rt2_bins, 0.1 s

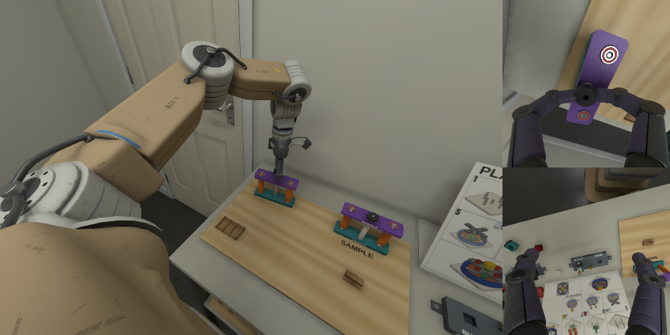R 337 -231 308, 0 0 -100, 0 100 0, 126, tips 0 -74 146, 0 74 147. L 483 383 115, -1 0 -100, -73 -69 0, 19, tips 0 18 128, 0 -18 129. Base. Head 48 39. Camera 82 65 549, 52 58 -63, 75 -67 0

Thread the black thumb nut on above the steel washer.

0 128 128 128 128 128 128 0 128 128 128 128 128 128 128 128 127 128 128 128 246 128 128 128 128 128 128 128 128 128 128 128
